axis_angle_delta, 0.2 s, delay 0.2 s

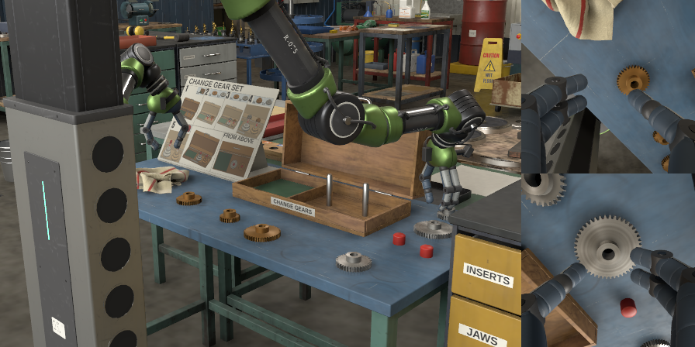R 636 -334 78, -1 -2 -100, -40 -92 2, 43, tips 0 -31 146, 12 30 147, -12 30 147. L 369 345 156, 0 0 -100, 74 -68 0, 40, tips 0 29 146, 12 -28 146, -12 -28 146. Base. Camera -733 -1085 600, 69 67 -29, 69 -72 -1

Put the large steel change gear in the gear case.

right position: -0.3 0.1 -4.5; gripper: 4.4; thumb: 0.0 0.0 0.0; index: 0.0 0.0 0.0; middle: 0.0 0.0 0.0
left position: 0.0 0.0 0.0; thumb: 0.0 0.0 0.0; index: 0.0 0.0 0.1; middle: 0.0 0.0 0.1
base: 0.0 0.0 0.0
